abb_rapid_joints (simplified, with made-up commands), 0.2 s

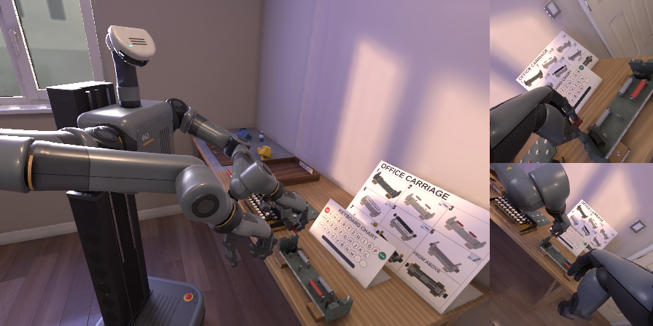R joints 61 114 -63 131 109 -39 -7, 492 -305 222, 2 0 -100, 78 62 2, 50, tips 17 14 124, 27 80 125, 6 80 124, -13 40 67. L joints 64 17 -68 90 20 -101 89, 603 -60 133, 10 12 -99, -95 -27 -13, 7, tips 17 -34 124, 25 -60 124, 6 -55 125, -13 -41 60. Torso joints 633. Base. Camera 542 -719 630, -15 90 -41, 98 18 5
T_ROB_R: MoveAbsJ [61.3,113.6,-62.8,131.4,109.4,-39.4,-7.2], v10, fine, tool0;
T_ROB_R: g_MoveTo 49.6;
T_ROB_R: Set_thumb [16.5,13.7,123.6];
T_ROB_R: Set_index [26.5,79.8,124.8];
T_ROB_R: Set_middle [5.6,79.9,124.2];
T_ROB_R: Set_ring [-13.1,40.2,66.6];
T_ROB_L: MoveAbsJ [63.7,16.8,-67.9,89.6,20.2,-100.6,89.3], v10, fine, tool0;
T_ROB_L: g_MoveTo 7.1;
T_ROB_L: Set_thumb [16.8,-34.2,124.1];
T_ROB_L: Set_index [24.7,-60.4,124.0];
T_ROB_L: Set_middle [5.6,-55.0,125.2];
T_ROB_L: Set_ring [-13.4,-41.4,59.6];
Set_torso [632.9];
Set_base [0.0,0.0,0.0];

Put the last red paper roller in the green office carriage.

T_ROB_R: MoveAbsJ [63.0,119.4,-62.5,132.7,117.5,-42.5,-13.4], v200, fine, tool0;
T_ROB_R: g_MoveTo 49.4;
T_ROB_R: Set_thumb [16.6,13.7,123.6];
T_ROB_R: Set_index [26.0,80.0,124.8];
T_ROB_R: Set_middle [5.6,80.0,124.2];
T_ROB_R: Set_ring [-13.1,40.2,66.7];
T_ROB_L: MoveAbsJ [66.9,6.9,-70.8,74.5,19.9,-97.0,93.8], v400, fine, tool0;
T_ROB_L: g_MoveTo 0.0;
T_ROB_L: Set_thumb [16.2,-38.6,122.9];
T_ROB_L: Set_index [24.8,-59.4,123.8];
T_ROB_L: Set_middle [5.6,-50.5,123.2];
T_ROB_L: Set_ring [-13.2,-41.5,59.5];
Set_torso [631.8];
